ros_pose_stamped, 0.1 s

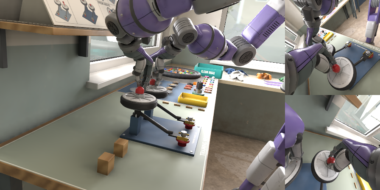R 456 -76 165, 1 0 -100, 86 -51 1, 18, tips 14 29 124, 25 62 126, 6 62 125, -10 43 56. L 457 66 173, 1 -2 -100, 25 97 -2, 0, tips 6 -51 118, 24 -56 125, 6 -58 127, -10 -41 62. Base. Camera 231 756 349, 29 -92 -27, -94 -33 10
right_pose: {position: {x: 0.4558, y: -0.0761, z: 0.1650}, orientation: {x: 0.870, y: 0.494, z: 0.003, w: 0.002}}
right_gripper: {position: 0.0180}
right_thumb: {thumb_x: 0.0138, thumb_y: 0.0288, thumb_z: 0.1241}
right_index: {index_x: 0.0250, index_y: 0.0619, index_z: 0.1261}
right_middle: {middle_x: 0.0065, middle_y: 0.0618, middle_z: 0.1249}
right_ring: {ring_x: -0.0099, ring_y: 0.0430, ring_z: 0.0560}
left_pose: {position: {x: 0.4568, y: 0.0664, z: 0.1729}, orientation: {x: 0.125, y: 0.992, z: -0.008, w: 0.006}}
left_gripper: {position: 0.0000}
left_thumb: {thumb_x: 0.0064, thumb_y: -0.0513, thumb_z: 0.1180}
left_index: {index_x: 0.0239, index_y: -0.0556, index_z: 0.1247}
left_middle: {middle_x: 0.0064, middle_y: -0.0579, middle_z: 0.1268}
left_ring: {ring_x: -0.0098, ring_y: -0.0405, ring_z: 0.0621}
base: {forward: 0.0000, left: 0.0000, turn_left: 0.000}

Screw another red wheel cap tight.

right_pose: {position: {x: 0.4554, y: -0.0751, z: 0.1660}, orientation: {x: 0.870, y: 0.492, z: 0.003, w: 0.002}}
right_gripper: {position: 0.0028}
right_thumb: {thumb_x: 0.0199, thumb_y: 0.0584, thumb_z: 0.1126}
right_index: {index_x: 0.0209, index_y: 0.0429, index_z: 0.1191}
right_middle: {middle_x: 0.0053, middle_y: 0.0493, middle_z: 0.1194}
right_ring: {ring_x: -0.0099, ring_y: 0.0421, ring_z: 0.0557}
left_pose: {position: {x: 0.4559, y: 0.0744, z: 0.1676}, orientation: {x: 0.122, y: 0.993, z: -0.003, w: 0.002}}
left_thumb: {thumb_x: 0.0149, thumb_y: -0.0420, thumb_z: 0.1230}
left_index: {index_x: 0.0228, index_y: -0.0536, index_z: 0.1240}
left_middle: {middle_x: 0.0057, middle_y: -0.0502, middle_z: 0.1235}
left_ring: {ring_x: -0.0098, ring_y: -0.0405, ring_z: 0.0622}
